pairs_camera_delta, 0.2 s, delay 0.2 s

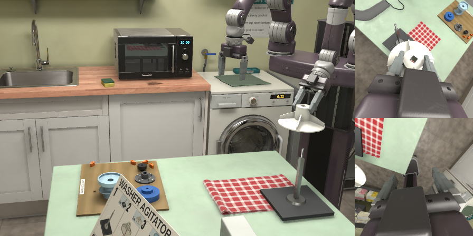R 220 -176 1704, -3 94 34, -72 -25 65, 94. L 453 -40 1515, -50 83 -25, -73 -24 64, 51. Base. Camera 761, 2 -94 -34

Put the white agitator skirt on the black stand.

R: position x=+0 y=+0 z=+0 rotation rx=-0.1 ry=+0.0 rz=+0.0 | L: position x=+1 y=-1 z=+0 rotation rx=-0.1 ry=+0.0 rz=+0.1 grip=-10 | base forward=+6 left=+102 turn_left=-3.7
